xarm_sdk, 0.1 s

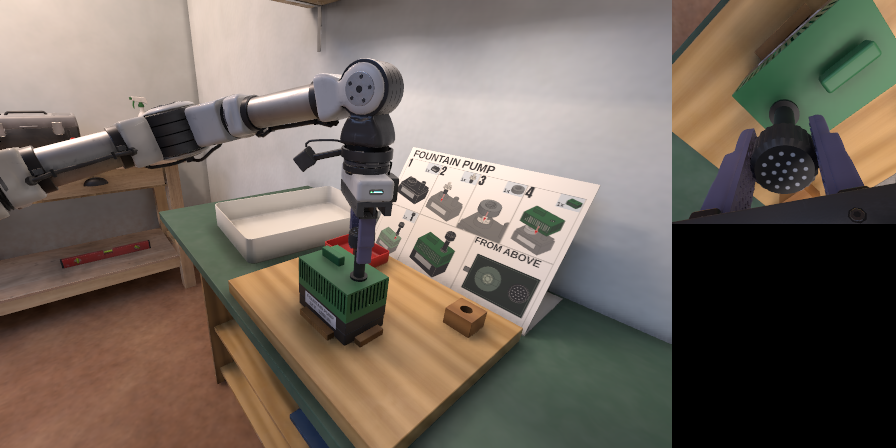R 761 -269 1034, 0 0 -100, 45 90 0, 39. Base. Camera 464 -595 1259, 56 73 -39, 81 -59 4
arm.set_servo_cartesian([760.6, -268.7, 1033.5, 179.9, 0.1, 153.5])
arm.set_gripper_position(299)
base.move(0.0, 0.0, 0.0)

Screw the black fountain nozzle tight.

arm.set_servo_cartesian([761.4, -268.3, 1032.5, 179.3, -0.1, 153.5])
arm.set_gripper_position(415)
base.move(-0.2, 0.1, 0.0)
